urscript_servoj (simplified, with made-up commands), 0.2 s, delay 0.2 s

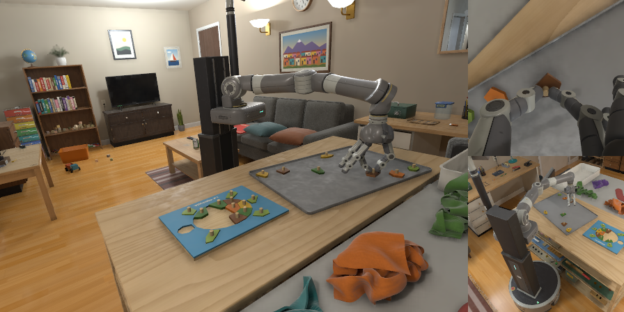R joints -16 87 -79 47 49 101 86, 801 -93 63, 0 0 -100, -84 -54 0, 7, tips 0 -17 175, 30 112 168, 0 13 178, -30 111 168. Torso joints 794. Base. Camera 1021 -1159 476, -62 72 -32, 77 63 -8
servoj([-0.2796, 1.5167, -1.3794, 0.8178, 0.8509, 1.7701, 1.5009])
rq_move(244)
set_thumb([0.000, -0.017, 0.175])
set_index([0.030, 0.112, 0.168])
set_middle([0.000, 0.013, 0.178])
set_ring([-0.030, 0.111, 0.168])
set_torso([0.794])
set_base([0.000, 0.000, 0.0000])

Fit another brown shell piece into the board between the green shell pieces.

servoj([-0.2901, 1.3854, -1.2872, 1.1094, 0.7617, 1.6837, 1.0148])
rq_move(255)
set_thumb([0.000, -0.008, 0.172])
set_index([0.030, 0.104, 0.173])
set_middle([0.000, -0.002, 0.172])
set_ring([-0.030, 0.103, 0.173])
set_torso([0.791])
set_base([0.000, 0.000, -0.0001])
